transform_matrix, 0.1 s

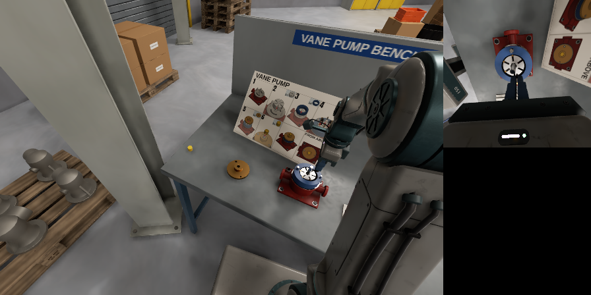R 474 -12 1000, 0 0 -100, 99 -17 0, 3. Base. Camera -1 176 1515, 64 22 -74, 32 -95 0
matrix: 0.170 0.986 -0.004 0.474 0.986 -0.170 -0.001 -0.012 -0.002 -0.003 -1.000 1.000; gripper: 0.003
base: 0.000 0.000 0.000

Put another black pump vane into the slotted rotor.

matrix: 0.169 0.986 -0.002 0.469 0.986 -0.169 -0.002 -0.012 -0.002 -0.002 -1.000 0.993; gripper: 0.000
